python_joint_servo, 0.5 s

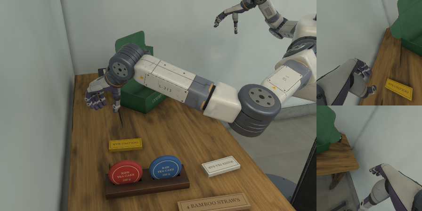R joints 66 56 -33 130 59 -103 52, 492 -250 278, 17 0 -99, 99 -1 17, 96, tips 15 -12 123, 21 106 124, 4 106 125, -13 107 122, -28 104 102. L joints 54 81 -35 73 93 -66 -12, 549 610 203, 8 -10 -99, -100 0 -8, 36, tips 15 -21 125, 21 -72 125, 4 -72 125, -12 -73 122, -28 -75 109. Torso joints 625. Base. Camera 42 1093 607, 47 -72 -51, -84 -55 0
right.servo_j([1.154, 0.983, -0.579, 2.268, 1.034, -1.793, 0.912])
right.gripper.move(0.096)
right.move_thumb(0.015, -0.012, 0.123)
right.move_index(0.021, 0.106, 0.124)
right.move_middle(0.004, 0.106, 0.125)
right.move_ring(-0.013, 0.107, 0.122)
right.move_little(-0.028, 0.104, 0.102)
left.servo_j([0.936, 1.414, -0.612, 1.268, 1.625, -1.160, -0.208])
left.gripper.move(0.036)
left.move_thumb(0.015, -0.021, 0.125)
left.move_index(0.021, -0.072, 0.125)
left.move_middle(0.004, -0.072, 0.125)
left.move_ring(-0.012, -0.073, 0.122)
left.move_little(-0.028, -0.075, 0.109)
torso.move(0.625)
base.move(0.000, 0.000, 0.000)

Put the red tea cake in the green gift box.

right.servo_j([1.155, 0.983, -0.580, 2.268, 1.033, -1.794, 0.911])
left.servo_j([0.800, 1.476, -0.577, 0.931, 2.010, -1.478, -1.196])
left.move_thumb(0.015, -0.021, 0.124)
left.move_index(0.021, -0.072, 0.126)
left.move_middle(0.004, -0.073, 0.125)
